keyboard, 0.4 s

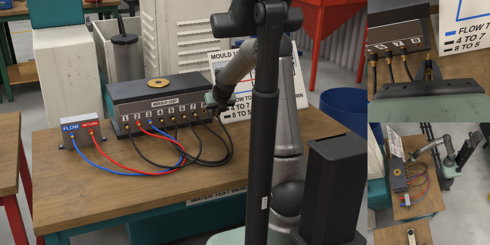R 103 692 1428, -13 82 56, 97 0 23, 17. Camera 774, -1 46 89, 100 3 0

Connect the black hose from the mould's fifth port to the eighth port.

> a23 f12 w9 q5 x17
